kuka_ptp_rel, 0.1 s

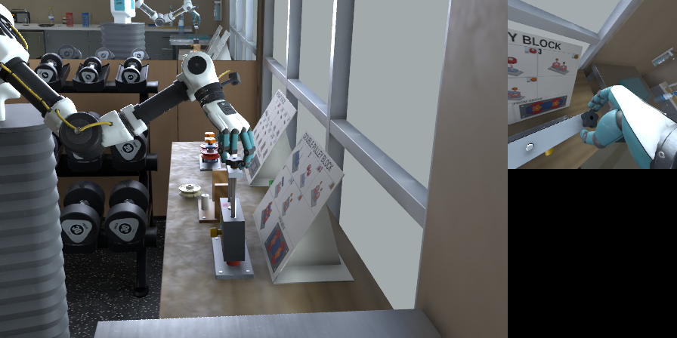R joints 36 33 83 -1 -98 49, 510 -541 274, 0 0 -100, 43 -90 0, 47, tips 15 16 124, 23 77 126, 6 77 125, -10 40 66, -22 39 60. Torso joints 447. Base. Camera 60 -1771 661, 36 88 -30, 93 -37 2

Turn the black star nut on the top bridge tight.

PTP_REL {A1 -2.24, A2 4.02, A3 1.58, A4 9.27, A5 4.12, A6 -7.49}
GRIP(46.6)
